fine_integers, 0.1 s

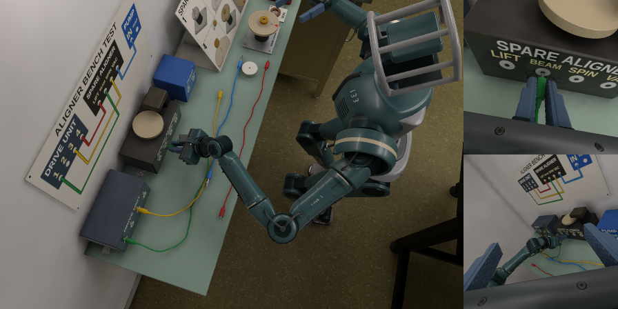R 372 -64 398, 62 77 -13, 68 -62 -39, 110. L 628 310 59, 80 -1 -60, -1 -100 0, 13. Base. Camera 312 725 1229, 10 -36 -93, -95 -30 2
37159,-6354,39836,-18456,-4575,-13326,11000,62800,31031,5937,28089,-198,14021,1270,0,0,0

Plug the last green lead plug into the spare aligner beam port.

37145,-6352,39842,-18454,-4578,-13327,11000,63355,31096,5924,28085,-199,14034,0,11,5,0
